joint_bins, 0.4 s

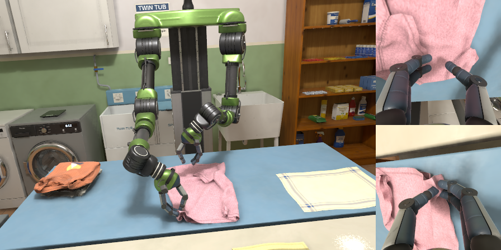R joints 4 42 40 57 -81 72, 733 -138 884, 19 27 -95, 2 -96 -27, 0, tips 0 -7 144, 12 7 146, -12 7 146. L joints -27 6 107 40 -82 129, 453 -74 939, 2 -17 -99, 11 -98 17, 26, tips 0 22 145, 12 -21 147, -12 -21 147. Torso joints 678. Base. Camera 1541 -138 1458, -95 6 -31, 8 99 -6

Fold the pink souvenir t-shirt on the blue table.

129 131 122 131 127 123 0 128 128 128 128 128 128 128 128 128 96 136 109 108 153 149 53 128 128 128 128 128 128 128 128 128 128 128 128 128
